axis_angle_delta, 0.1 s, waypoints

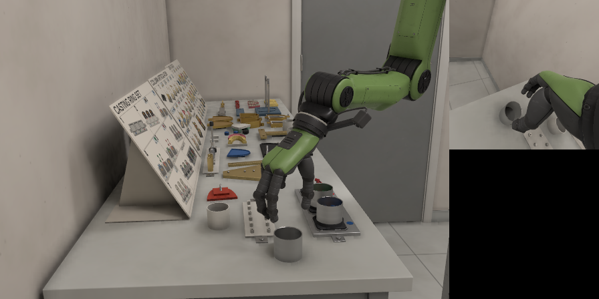R 476 -213 94, 1 0 -100, 99 -17 1, 63, tips 15 8 125, 24 85 126, 6 85 126, -10 40 66. Base. Camera 985 229 406, -61 -74 -28, -76 65 -4

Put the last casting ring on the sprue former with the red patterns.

position: 0.2 0.1 -1.0; rotation: -0.69 -0.62 0.37 0.1; gripper: 6.3; thumb: 0.0 0.0 0.0; index: 0.0 0.0 0.0; middle: 0.0 0.0 0.0; ring: 0.0 0.0 -0.1
base: 0.0 0.0 -0.1
